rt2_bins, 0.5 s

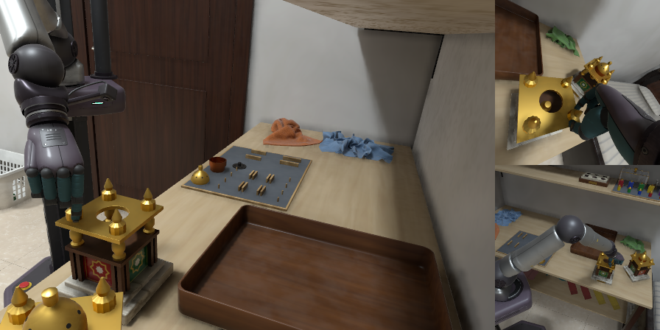R 692 -60 173, 1 1 -100, 100 0 1, 12, tips 15 29 124, 15 66 126, 7 45 70, -10 41 62, -22 40 56. Camera 1263 -112 472, -77 52 -37, 53 84 8

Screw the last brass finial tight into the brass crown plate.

0 128 128 128 128 128 128 239 114 134 128 142 122 128 128 128 128 128 128 128 128 128 128
